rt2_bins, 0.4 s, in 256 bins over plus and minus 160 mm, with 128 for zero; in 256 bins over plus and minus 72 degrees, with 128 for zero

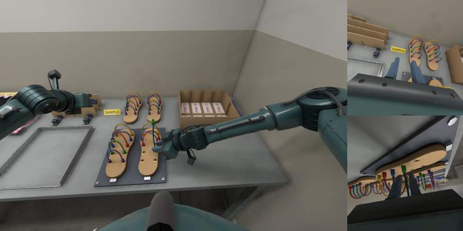R 456 41 72, 35 69 -64, -90 44 -1, 21. L 591 306 216, 80 -7 -60, -5 -100 5, 31. Base. Camera 114 -5 540, 75 -5 -66, -7 -100 0

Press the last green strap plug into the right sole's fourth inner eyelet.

0 113 115 164 142 113 106 207 128 128 128 128 128 128 184 128 128 128
